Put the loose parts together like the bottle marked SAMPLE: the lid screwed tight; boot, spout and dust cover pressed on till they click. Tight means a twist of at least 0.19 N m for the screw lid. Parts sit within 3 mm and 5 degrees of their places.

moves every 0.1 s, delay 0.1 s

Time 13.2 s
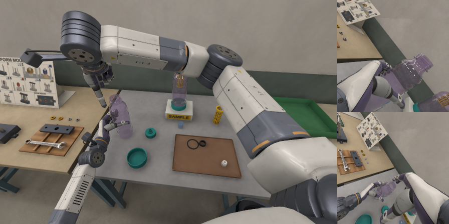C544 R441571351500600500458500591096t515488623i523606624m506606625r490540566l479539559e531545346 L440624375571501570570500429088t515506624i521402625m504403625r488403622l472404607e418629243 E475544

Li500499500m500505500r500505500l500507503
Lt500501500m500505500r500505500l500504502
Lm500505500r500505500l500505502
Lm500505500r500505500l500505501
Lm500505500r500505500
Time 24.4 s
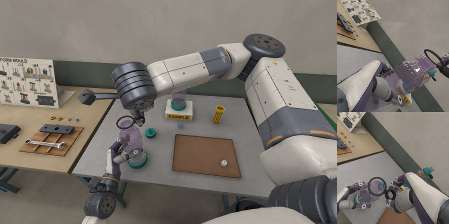C544 R473587337500600500483500599025t515528624i524567626m506568625r490543555l478542551e554539346 L461623337571497570570501429077t516503626i521410627m505411626r488410622l472410609e440638205 E475544

R501503501500500503500
R502505502500500506500
R504508502499500511500
R505509501499500514500
R506510501499500514500
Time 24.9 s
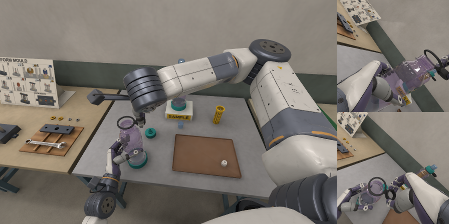C544 R474590337486599499483499599025t515528624i524567626m506568625r490543555l478542551e562544345 L461623337571497570570501429077t516503626i521410627m505411626r488410622l472410609e440638205 E475544

R505509502499500513500
R503507502499500510500t505531488
R501505501499500507500
R500504500
R499503500
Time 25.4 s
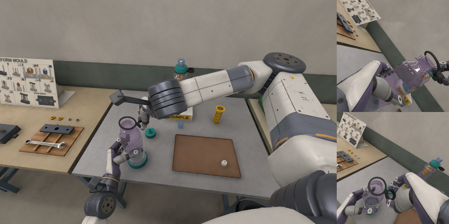C544 R475593338470595498483497599025t516528624i524567626m506568625r490543555l478542551e572550344 L461623337571497570570501429077t516503626i521410627m505411626r488410622l472410609e440638205 E475544

R497502500
R495501500
R496500500501500498500
R498499500501500496500
R498498500501500491500
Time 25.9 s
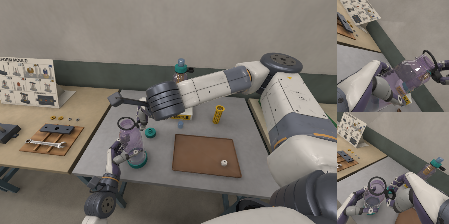C544 R474593338473596498483497599025t516528624i524567626m506568625r490543555l478542551e569549344 L461623337571497570570501429077t516503626i521410627m504411626r488410622l472410609e440638205 E475544

R497497501501500487500
R496498501501500486500
R497498500501500486500
R499501500501500489500
R499503500500500493500
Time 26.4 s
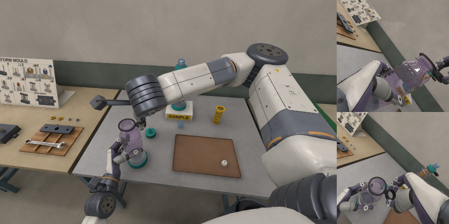C544 R474592338495600500483499598025t515528624i524567626m506567625r490543555l478542551e557544346 L461623337571497570570501429077t516503626i521410627m505411626r488410622l472410609e440638205 E475544

R500507501
R500508501
hold
hold
R499500500
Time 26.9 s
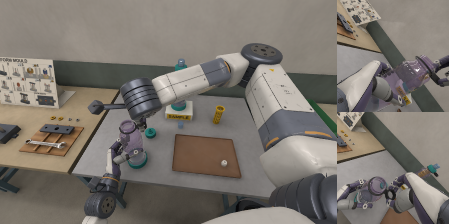C544 R474595338498600500483500598025t515528624i524567626m506567625r490543555l478542551e556545347 L461623337571497570570501429077t516503626i521410627m505411626r488410622l472410609e440638205 E475544

Lt496476502i500510500m500511499l500499500
Rt503524492i497486496m500489497
Rt501508498i499495499m500496499
Rt500499500i500501500m500501500
Rt500497500i500503500m500503500 Lr500507501l500502501
Rt500496500i500505500m500505500
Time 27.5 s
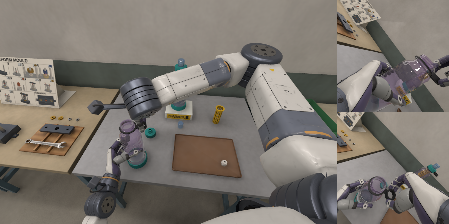C544 R474595338498600500483500598030t515525624i524569626m506570626r490543555l478542551e556545347 L461623337571497570570501429077t516503626i521410627m504410626r488410622l472410609e440638205 E475544

Rt500489499i500511499m500511499r500498504l500499504
Rt500491500i500508500m500507500r500499503l500499503
Rt500495500i500504500m500503500r500498506l501498505 Lr500505500
Rl500499502
R500494501t500493500i500507500m500507500l500500502
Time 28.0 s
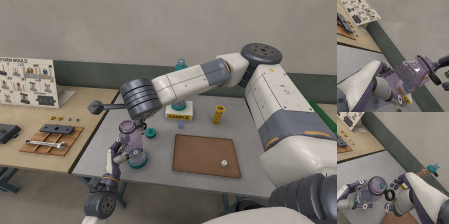C544 R474595338498600500483500598047t515516624i524578626m506578625r490541562l478540556e556545347 L461623337571497570570501429077t516503626i521410627m504411626r488410622l472411609e440638205 E475544

R500483501500503500500r500500502l500500502
R509479506500506500500r500500502
R524486515500509499500r500500502
R538497525500511499500r500500502l501500502
R545508529500511499500r500500502
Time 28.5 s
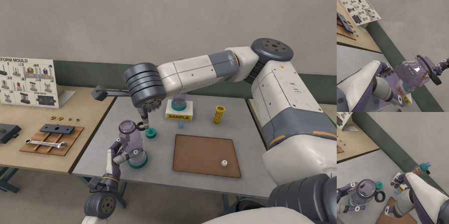C544 R483588344498600500494500600061t515509624i524585626m506585625r490540565l478540558e564542345 L461623337571497570570501429077t516503626i521410627m504411626r488410622l472411609e440638205 E475544

R546514530500510499500
R545515529500510500500
R545515528500510500500
R545515529500510499500
R545515529500510499500
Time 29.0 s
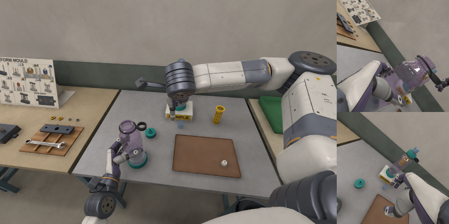C544 R507595359499600500513500599062t515509624i524585626m506585625r490540566l479540559e588548337 L461623337571497570570501429077t516503626i521410627m504411626r488410622l472411609e440638205 E475544

R545515530500510499500
R545516529500510499500
R545515529500509500500e527503478
R545515529501509500500
R545515529501510500500
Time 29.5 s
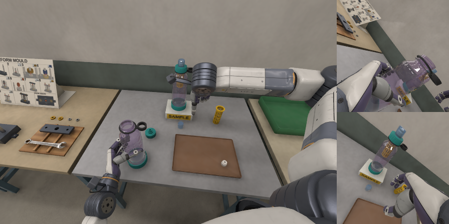C544 R531603374499600500530500596062t515509624i524585626m506585625r490540566l479540559e604551325 L461623337571497570570501429077t516503626i521410627m504411626r488410622l472411609e440638205 E475544

R546516529500510499500
R545515529500510499500 Ll501501500
R545515529500510500500
R545515529501510500500
R544515528501510500500
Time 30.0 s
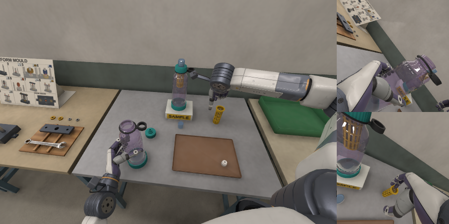C544 R555611389500600500546500589062t515509624i524585626m506585625r490540566l479540559e611554318 L461623337571497570570501429077t516503626i522411627m504411626r488410622l473411609e440638205 E475544

R540516526501509500500
R530518520500508500500
R516519511500506499500
R505515504501504499500
hold
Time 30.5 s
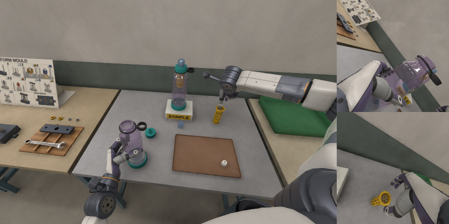C544 R568620397500600500557500582062t515509624i524585626m506585625r490540566l479540559e611555317 L460623337571497570570501429077t516503626i522411627m504411626r488410622l473411609e440638205 E475544

hold
R499500500
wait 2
R499506499499500501500t500501500
R498511498t500506500i499498500m500498500r500500499
R499514499t500502500r499500500
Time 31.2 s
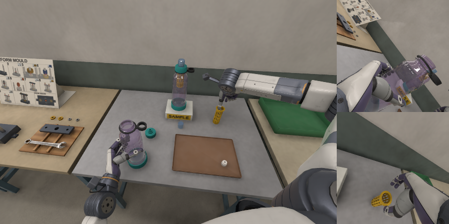C544 R568622397500600500558500582061t515509624i524585626m506585625r490540566l479540559e611556318 L461623337571497570570501429077t516503626i522411627m504411626r488410622l473411609e440638205 E475544

R499513500t500504500m500498500
R500512500t500504500i500496500m500495500r500500501
R500510500e499497502
R500507500t500504500i500496500m500495500e498498502
Rt500504500i500495500m501495500l500499500
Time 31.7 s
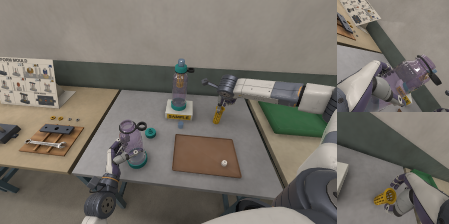C544 R568628396500600500557500582050t515515624i523580626m506579625r490540566l479540559e610556319 L460623337571497570570501429077t516503626i522411627m504411626r488410622l473411609e440638205 E475544

Ri500495500m501495500
Rt500503500i500494500m500495500
Rt500499500i500494500m499500500
Rt500502500i500499500m500499500
Rt500508499i500498499m500497499r500500498l500501499
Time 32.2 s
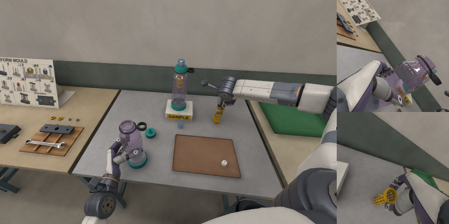C544 R568628396500600500558500582043t515516624i524574626m506575626r490540566l479539559e610557319 L460624337571497570570501429077t516503626i522411627m504411626r488410622l473411609e440638205 E475544

Rt501510499m500496499r500500497l501500497
Ri500496499m500496499r500500497l501501497
Rr500500497
R500498500r500500497l500500498
R499490500500504500500m500496499r500500497l500500498
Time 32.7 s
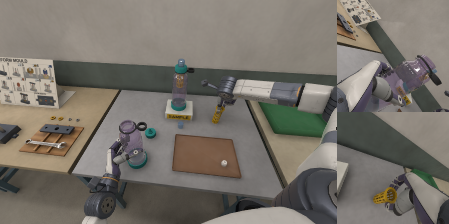C544 R568628396500600500558500582041t515518624i524575625m506574625r490540562l479540556e610556319 L460624337571497570570501429077t516503626i522411627m504411626r488410622l473411609e440638205 E475544

R498481499500508500500
R491474494500513500500r500501497l500501498
R483470487499517500500
R476470481499519500500
R473471478499520499500r499501499l500501499
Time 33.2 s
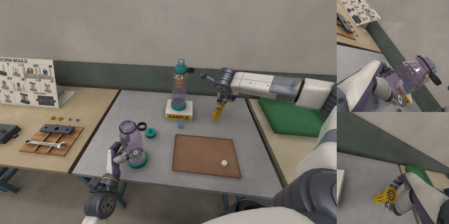C544 R563617393499600500573501568041t515518624i524575625m506574625r490541558l479541553e607554322 L460624337571497570570501429077t516503626i522411627m504411626r488410622l473411609e440638205 E475544

R472473477499520499500
R471473477500519500500
R470473476500520500500e477490518
R470473476499520500500e475477518
R471474476498519499500e471462517
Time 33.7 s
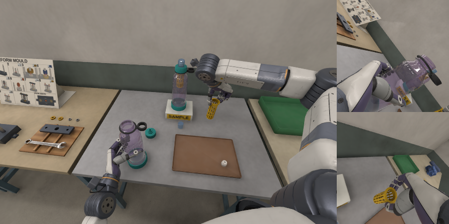C544 R549602380499600501592501538041t515518624i524575625m506574625r490542558l478541552e596549331 L460623337571497570570501429077t516503626i522411627m504411626r488410622l473411609e440638205 E475544

R471473476499519499500e470452513
R472472476499520500500e470450508
R472472476499520500500e469454505
R472472477499520500500e469459502
R472473477499520500500e469463500
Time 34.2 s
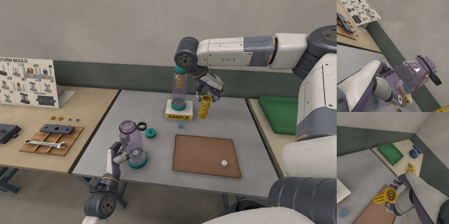C544 R534588368500600500600500505041t515518624i524575625m506574625r490542558l478541552e581526335 L461624337571497570570501429077t516503626i522411627m504411626r488410622l473411609e440638205 E475544

R472473476499520500500e469463497
R471472476499520500500e468461493
R471472476499520500500e471468493
R471472476499520500500e475477494 Lt495475502m501510499l499501500
R471474477499520500500e477482495
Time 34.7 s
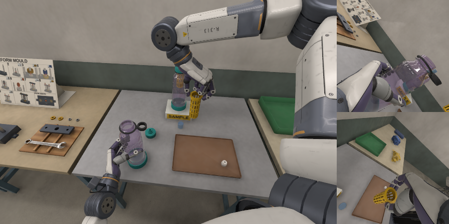C544 R520574355500600500595500470041t515518624i524575625m506574625r490542558l478541552e567509332 L461624337571497570570501429077t516503626i522411627m505411626r488410622l473411609e440638205 E475544

R471475478500519500500e477483494
R469476479500520500500e477484494
R468478481499520500500e476487495
R466483484499519500500e475490496
R464487486500519500500e474492497
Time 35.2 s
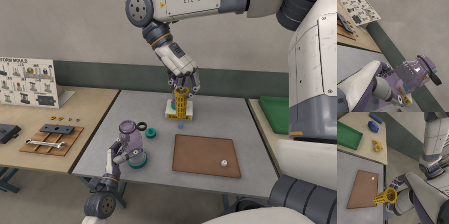C544 R504561344500600500579499438041t515518624i524575625m506574625r490542558l478541552e554501330 L461623337571497570570501429078t516503626i522411627m505411626r488410622l473411609e440638205 E475544

R461489488500520501500e473497499
R460492491499520501500e473501501
R458496494499519500500
R457500496500519500500
R454502496500519501500
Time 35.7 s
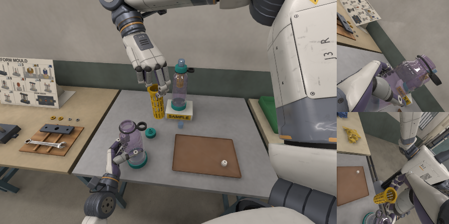C544 R484557339501600499553499415041t515518624i524575625m506574625r490542558l478541552e538501329 L460623337571497570570501429078t516503626i522411627m505411626r488410622l473411609e440638205 E475544

R455502497500519501500e471510502
R458503498500518500500e475514505
R465506499500517500500
R478510500500513501500
R490512500501509501500e501508505
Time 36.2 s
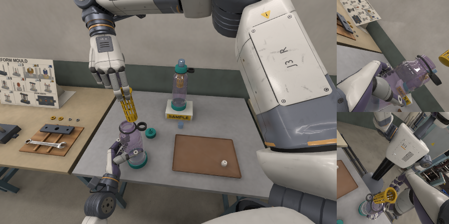C544 R463559337501600499523499403041t515518624i524575625m506574625r490542558l478541552e526507331 L461624337571497570570501429078t516503626i522411627m505411626r488411622l473411609e440638205 E475544

hold
R501503501
hold
hold
R499504499500500503500
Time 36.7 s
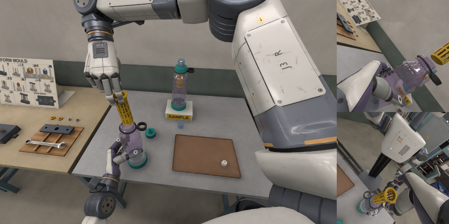C544 R462561337500600500518500402041t515518624i524575625m506574625r490542558l478541552e527508332 L460624337571497570570501429078t516503626i522411627m505411626r488410622l473411609e440638205 E475544

R499508499501500505500
R500513500501500504500
R500515500501500502500
R499519500
R499523500
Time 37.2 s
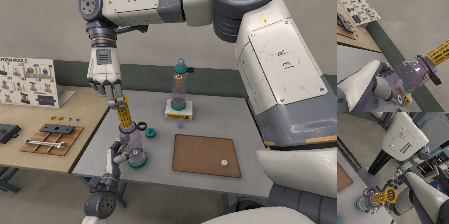C544 R461567337495600502517502402041t515518624i524575625m506574625r490542558l478541552e530510334 L460624337571497570570501429078t516503626i522411627m505411626r488410622l473411609e440638205 E475544

R500529501
R500533501 Lm499510499l501501500
R500534501
R499533500e497511505
R500526500
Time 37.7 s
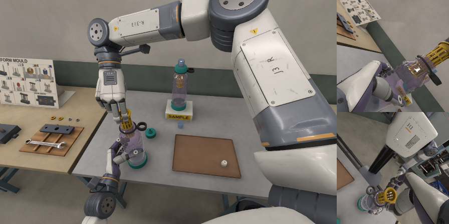C544 R461583337495600501517502402041t515518624i524575625m506574625r490542558l478541552e529516337 L460624337571497570570501429078t516503626i522411627m504411626r488410622l473411609e440638205 E475544

R500518500
R500514500
R500512500
hold
hold
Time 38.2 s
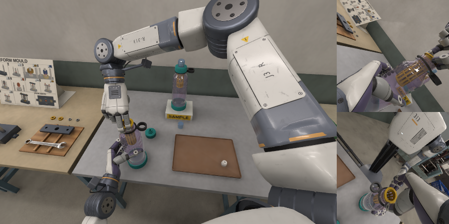C544 R461591337495600501517502402041t515518624i524575625m506574625r490542558l478541552e529519338 L460624337571497570570501429078t516503626i522411627m504411626r488411622l473411609e440638205 E475544

R500501500t502508499i499496500
hold
Rt501506499m500497499
Rt500502500i500499500m500499500
Rt499499500i500501500m500501500
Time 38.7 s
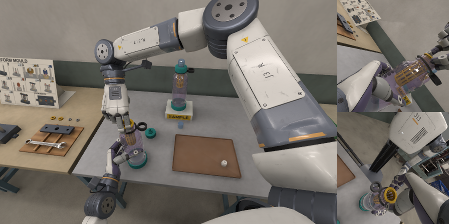C544 R461591337495600502517502402041t516518624i524574626m506574625r490542558l478541552e529519338 L461624337571497570570501429078t516503626i522411627m504411626r488411622l473411609e440638205 E475544

R499501501t500497500i500504500m500504500
Rt500495500i500505500m500506500 Lt496475502l499501501
Rt500491500i500508500m500509500r500500502l500499502
Rt500494500l501497503
Rr500499506l501498504
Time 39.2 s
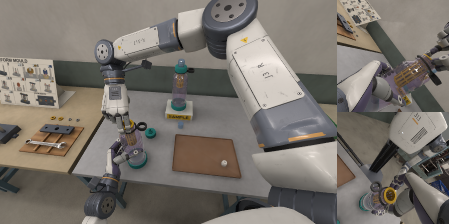C544 R461592337495600501517502402057t515510625i524582626m506582625r490542559l478541553e528519338 L461624337571497570570501429077t516503626i521410627m504411626r488410622l472411609e440638205 E475544

R500499500500499500500t500496500i500505500m500505500
R500491500500496500500t500494500i500507500m500506500r500499505
R500482503500492499500r500500502l500500502
R502478512500487499500m500503500r500500502e494502499
R506481524500484499500l500500502e492508501
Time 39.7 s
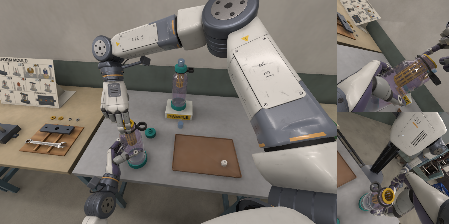C544 R461587338495600501525502403071t515504625i524590626m506589625r490541565l479539558e527519338 L461624337571497570570501429077t516503626i521410627m504411626r488410622l472411609e440638205 E475544

R511489536501482498500e489511502
R513497542501482498500e486511501
R512504542500481498500
R511511538500481498500
R509519532501481498500 Li499510500m501511498l501501500
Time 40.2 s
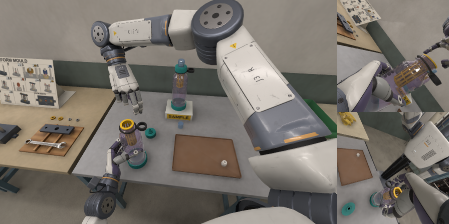C544 R467583356497600500555501417073t515503625i524591626m506590625r490541566l478539559e520525339 L461623337571497570570501429077t516503626i521410627m504411626r488410622l472411609e440638205 E475544

R507528526501482499500
R505537519501482499500
R504543514501481498500
R503546511501481498500
R503547510500481499500
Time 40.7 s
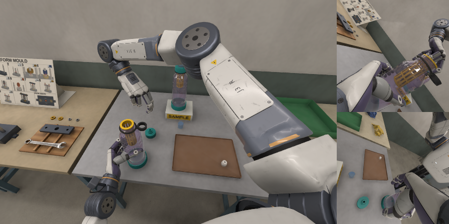C544 R471600367500600500580500439073t515503625i524591626m506590625r490541566l478539559e514536340 L461623337571497570570501429077t516503626i521410627m505411626r488410622l473411609e440638205 E475544

R502548510500481500500
R503548510500482500500
R503547510501482500500
R502547510501482500500
R502545508500482500500
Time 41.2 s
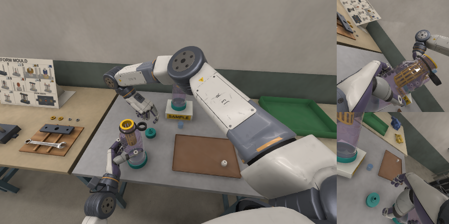C544 R472625372500600500595500469073t515503625i524591626m506590625r490541566l478539559e511549340 L461623337571497570570501429077t516503626i521410627m505411626r488410622l473411609e440638205 E475544

R502541507500484500500e499527500 Le499500498
R501531504501488500500e502524501
R501522502501492500500e503515500
R500510501e501506500 Lm500510499l499500500
R500504500500499500500
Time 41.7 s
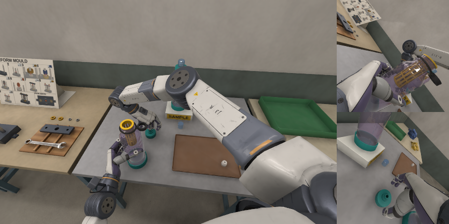C544 R473642374500600500600500491073t515503625i524591626m506590625r490541566l478539559e510559339 L461624337571497570570501429077t516503626i521410627m505411626r488410622l473411609e440638205 E475544

R499500500
hold
R500501500t500503500i500497500m500497500
R500508500t500508500i500498500m500496500r500500499
R500515501t500502500i500498500m500498500r500499500
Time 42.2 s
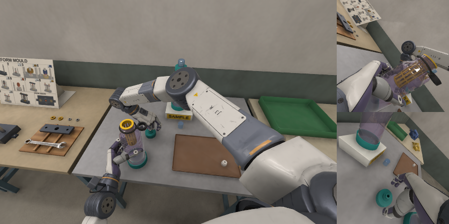C544 R473643374500600500600500491067t516506625i524589626m506588625r490541566l478539559e510559339 L461623337571497570570501429077t516503626i521410627m505410626r488410622l472410609e440638205 E475544

R499518501t500509500i500496500m500495500r500500499
R499517501t499504500m500495500r501500500
R499515500i500497500m500495500
R500512500t500503500i500496500m500495500
R500507500t500503500i500496500m500495500r499500500
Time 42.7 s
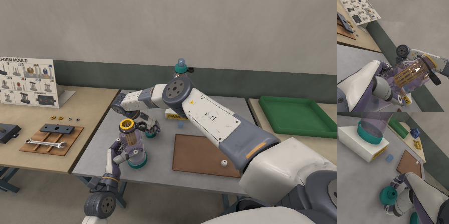C544 R473651375500600500600500491056t515512625i524584626m506582625r491540566l478539559e508566338 L461623337571497570570501429077t516503626i521410627m505410626r488410622l472410609e440638205 E475544

Rt500499500i500496500m500499500 Ll501501501
Ri500496500m500501500
Rt500505499i500498499m500497499
Rt501519497i499493499m500491498r500500498l501500498
R500501501t502530494i499488498m500486497r500500497
Rt503532493i499485498m500484496l501500497
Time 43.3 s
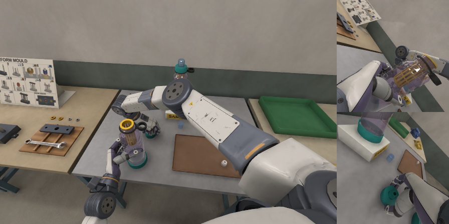C544 R473652374500600500600500491051t515514624i524581625m506580625r490540565l479539558e508566337 L461623337571497570570501429077t516503626i521410627m505410626r488410622l473410609e440638205 E475544

Rt503532493i498483498m500483496r500500497
Rm500482496r500500497l501501498
Rl501501498
Rt502532492r500500497l500500498
Rm500484496l500500498
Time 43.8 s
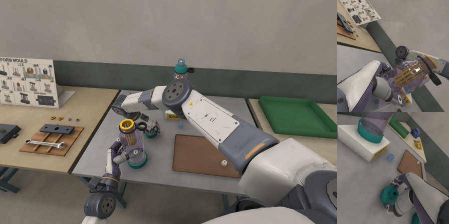C544 R473652375500600500600500491050t515514624i524580626m506579625r490540560l479540554e508566337 L461623337571497570570501429077t516503626i521410627m505410626r488410622l473410609e440638205 E475544

hold
R499502501r500501498l500501498
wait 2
Rr500501499l500501499
hold
R499497500500498501500
R500489500500494501500r500501499
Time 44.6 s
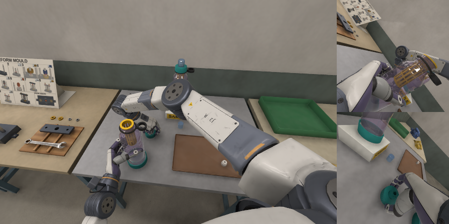C544 R473652375500600500600500491050t515515624i524580626m506579625r490541557l478542551e508566338 L461623337571497570570501429077t516503626i521410627m505410626r488410622l473410609e440638205 E475544

R500478500500488500500
R499468498500484500500
R498463496500481500500e517468510 Ll500502501
R498461495500480500500e518465507
R498462494500481500500
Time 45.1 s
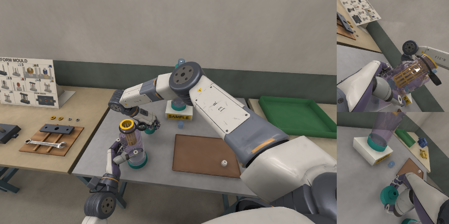C544 R473638373499600500598500517050t515515624i524580626m506579625r490542556l478542551e516551342 L461623337571497570570501429077t516503626i521410627m505410626r488410622l473410609e440638205 E475544

R498462494500481499500
R498463493500481499500
R498462493500480500500
R498462493500480500500
R498462494500480500500
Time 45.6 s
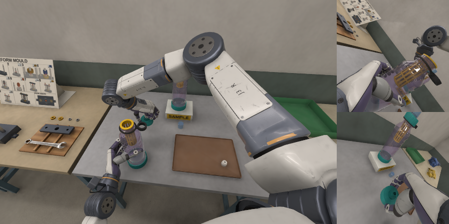C544 R472617370499600501586500551050t515515624i524580626m506579625r490542556l478542551e524533342 L461623337571497570570501429077t516503626i521410627m505410626r488410622l473411609e440638205 E475544

R498462494499481500500
R497462494499481500500
R498463494500481500500
R498463493500480500500
R497464492500481500500
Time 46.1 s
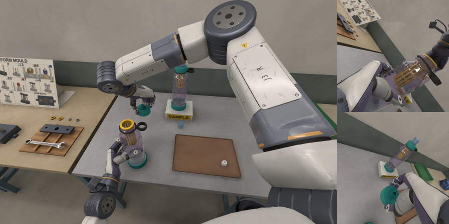C544 R471597366499600500563500578050t515515624i524580626m506579625r490542556l478542551e534520340 L461623337571497570570501429077t516503626i521410627m505410626r488410622l473411609e440638205 E475544

R496468489500481500500 Lt497475502m499510499l500503501
R495474485500481500500
R494479481500480500500
R492485477500480500500
R491491473500481500500e506489494
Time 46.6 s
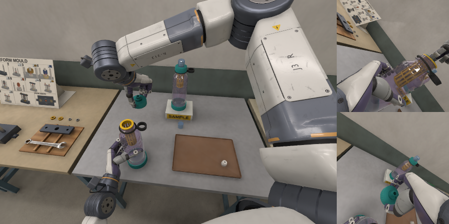C544 R468583358499600500532500595050t515515624i524580626m506579625r490542556l478542551e541512337 L460623337571497570570501429077t516503626i521410627m504410626r488410622l473411609e440638205 E475544

R490496468500481500500
R488500465500480500500
R488502466499480500500
R490505470499482500500
R493508478500485500500
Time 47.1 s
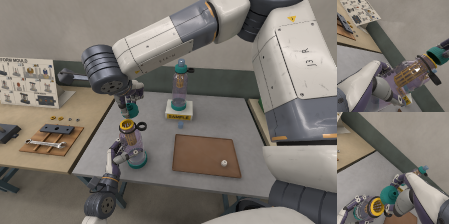C544 R463582342499600500497500600050t515515624i524580626m506579625r490542556l478542551e542509335 L460623337571497570570501429077t516503626i521410627m504410626r488410622l473411609e440638205 E475544

R496511488500489500500
R498510496500493500500
hold
hold
hold
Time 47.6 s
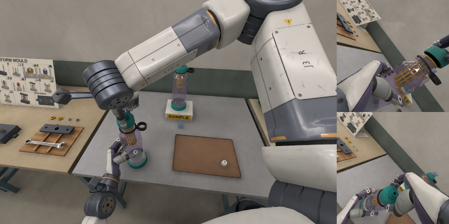C544 R461585337499600501483499598050t515515624i524580626m506579625r490542556l478542551e542511336 L460623337571497570570501429077t516503626i521410627m504410626r488410622l473411609e440638205 E475544

R500504501499500499500
R500508502
R499511501
R499510501
R500509500
